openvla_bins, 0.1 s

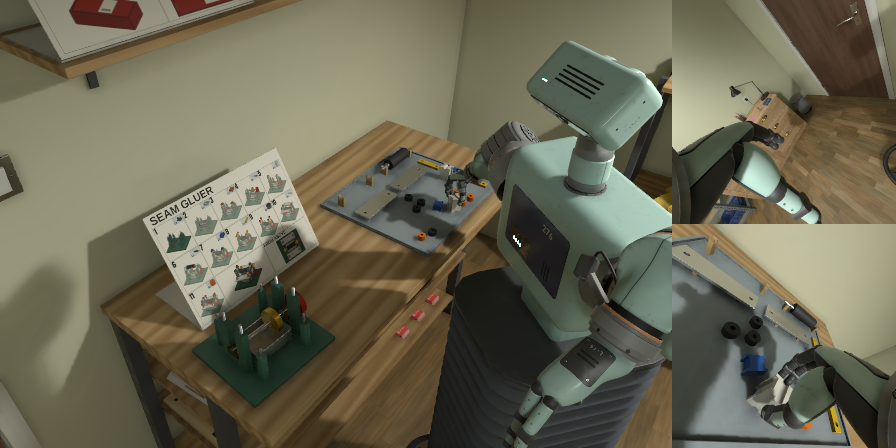R 362 -79 1645, 0 79 61, -42 -56 72, 38, tips 13 14 104, 18 65 105, 3 65 105. L 224 209 574, 0 79 61, 84 -33 43, 81, tips 13 10 103, 18 -89 104, 3 -90 105. Base. Camera 992, 0 -79 -61

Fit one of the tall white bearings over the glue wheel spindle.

128 128 128 128 128 128 102 128 130 128 128 126 128 128 126 128 128 128 128 128 128 128 255 128 128 128 128 128 128 128 128 128 128 128 128
